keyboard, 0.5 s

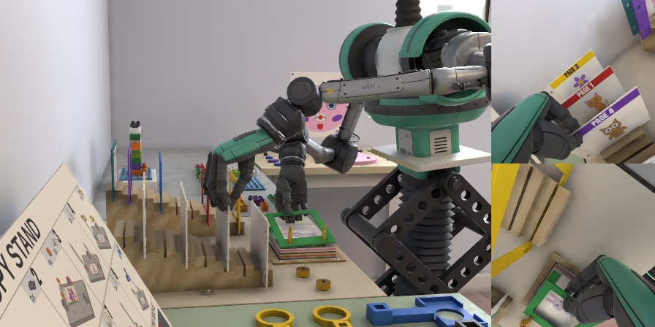R 98 334 1261, 2 30 -95, -10 95 29, 0, tips 16 37 125, 22 53 126, 4 52 125, -13 50 122, -27 49 109. L -31 236 961, -13 99 0, 99 13 11, 0, tips 15 -40 124, 20 -53 126, 4 -53 125, -13 -52 122, -28 -49 109. Base. Camera 391, 0 17 98, 100 -1 0

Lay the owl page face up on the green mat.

R> a3 f12 w18 i5 e1 l1 z11 thumb 0 -6 -1 index 0 6 -1 middle 0 6 0 ring 0 10 0 little 0 11 0 L> d1 r103 w2 i1 e5 l4
